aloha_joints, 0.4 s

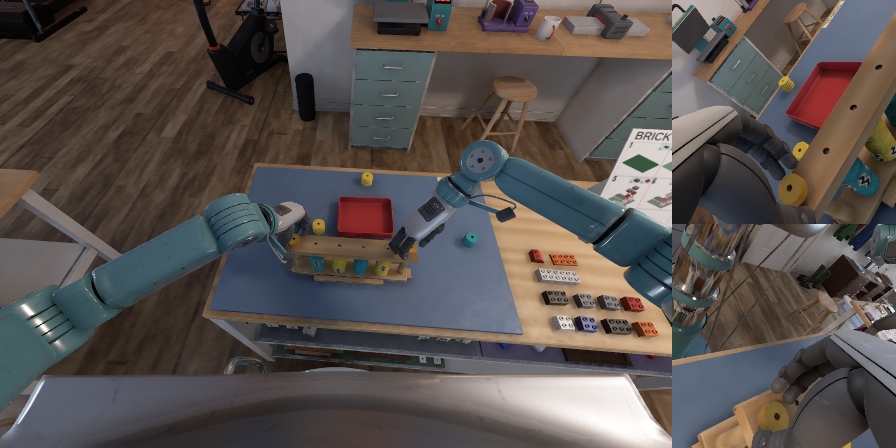R joints 51 41 -64 88 96 -77 -80, 394 -169 167, 0 0 -100, -42 91 0, 37, tips 15 21 124, 24 73 125, 6 73 126. L joints 33 33 -57 116 20 -73 40, 414 93 167, 0 1 -100, -91 41 1, 37, tips 15 -21 124, 24 -73 125, 6 -73 125. Torso joints 449. Base. Head 0 56. Camera 100 0 693, 56 0 -83, 0 -100 0
[0.569, 0.577, -1.002, 2.021, 0.353, -1.280, 0.693, 0.38, 0.015, -0.021, 0.124, 0.024, -0.073, 0.125, 0.006, -0.073, 0.125, 0.888, 0.715, -1.108, 1.536, 1.680, -1.350, -1.392, 0.39, 0.015, 0.021, 0.124, 0.024, 0.073, 0.125, 0.006, 0.073, 0.126, 0.449, 0.000, 0.000, 0.000, -0.001, 0.977]

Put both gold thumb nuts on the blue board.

[0.837, 0.687, -1.158, 1.771, 1.222, -0.960, -0.417, 0.39, 0.015, -0.021, 0.124, 0.024, -0.073, 0.125, 0.007, -0.073, 0.125, 0.664, 0.908, -1.000, 1.906, 1.247, -0.920, -0.438, 0.39, 0.015, 0.020, 0.124, 0.024, 0.073, 0.125, 0.006, 0.073, 0.126, 0.448, 0.000, 0.000, 0.000, -0.003, 0.977]
